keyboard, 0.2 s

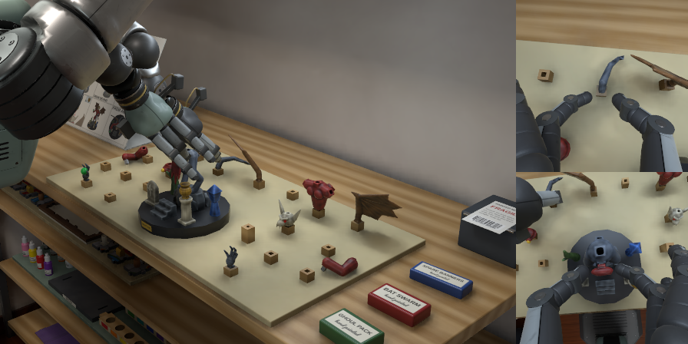R -159 484 1247, 41 84 35, 65 0 -76, 33, tips 0 -26 145, 23 86 141, 0 25 146, -23 86 141. L -110 570 1465, 48 76 43, 67 -1 -75, 25, tips 0 22 145, 23 -101 131, 0 -20 147, -23 -103 129. Base. Camera 638, 0 39 92, 100 0 0

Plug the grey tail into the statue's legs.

R> a3 r9 s4 l1 x2 thumb 0 2 0 index 0 10 -8 middle 0 -1 0 ring 0 10 -8
